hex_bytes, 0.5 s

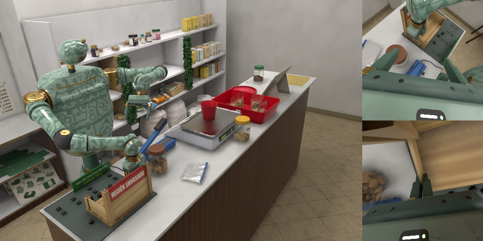R -274 879 1148, -1 100 1, -61 0 -79, 4. L -270 635 1348, -14 72 -68, -98 0 19, 110. Base. Camera 942, -2 44 90, 100 5 0

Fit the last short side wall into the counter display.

7FB80080E8077FD7FDBE4800800800800800800000800800800
